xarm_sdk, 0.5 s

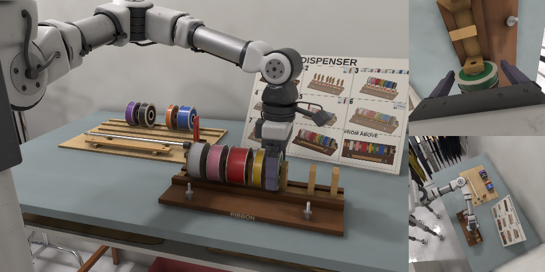R 596 -317 63, 1 0 -100, -99 -13 -1, 104. Base. Camera -62 -500 383, 83 45 -33, 47 -88 -2
arm.set_servo_cartesian([595.7, -317.5, 63.4, -179.6, -0.1, -82.4])
arm.set_gripper_position(800)
base.move(0.0, 0.0, 0.0)

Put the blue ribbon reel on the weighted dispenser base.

arm.set_servo_cartesian([619.4, -287.9, 136.5, -179.5, -0.2, -82.4])
base.move(-0.1, 0.0, 0.0)
